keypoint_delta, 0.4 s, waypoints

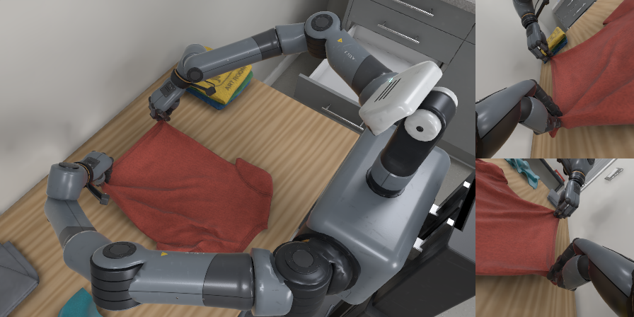R -179 996 801, -13 99 11, -79 -4 -62, 0, tips 12 46 121, 23 41 121, 6 55 127, -13 48 121. L -329 1001 579, -14 99 10, -32 5 -95, 0, tips 13 -37 124, 24 -49 124, 6 -52 126, -13 -48 121. Base. Camera 1864, 4 83 55, 100 -4 0

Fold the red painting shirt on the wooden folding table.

R481532511495499506495499507t511534478i499483490m500482490r500500500 L482533513491498502490498502t510457476i498525486m500516491r500500500 B500500500
